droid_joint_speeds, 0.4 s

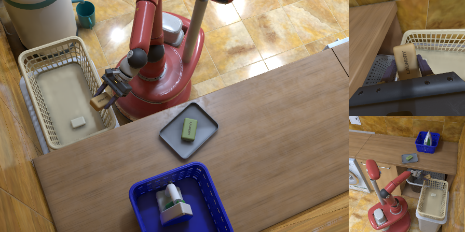R joints -31 -20 -18 110 -47 51 -125, 483 -51 893, 73 -34 -59, -43 -91 0, 51. Torso joints 187. Camera 1032 299 2496, -35 -4 -94, -36 93 10

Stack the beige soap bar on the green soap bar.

[-0.20, 0.02, 0.31, -0.25, 0.12, 0.20, -0.12, 0.66, 0.000]
